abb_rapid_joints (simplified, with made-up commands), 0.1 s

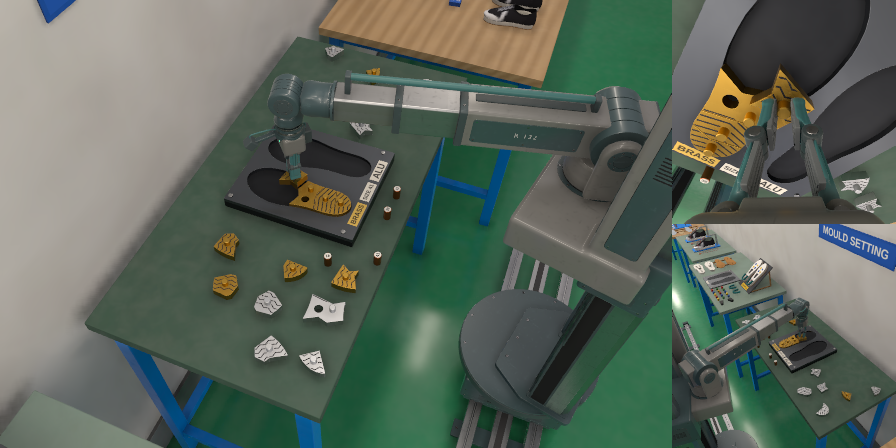R joints -27 91 109 108 0 -91 -29, 653 305 930, 0 -1 -100, 83 -56 0, 13. Torso joints 659. Base. Camera -13 1063 2009, 36 -50 -79, -82 -58 -1
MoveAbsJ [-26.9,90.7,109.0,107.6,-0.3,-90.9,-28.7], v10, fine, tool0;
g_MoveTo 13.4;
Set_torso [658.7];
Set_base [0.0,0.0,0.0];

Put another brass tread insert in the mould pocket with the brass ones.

MoveAbsJ [-26.9,89.3,109.0,107.6,-0.3,-89.5,-28.7], v80, fine, tool0;
g_MoveTo 0.0;
Set_base [0.0,-0.1,0.0];
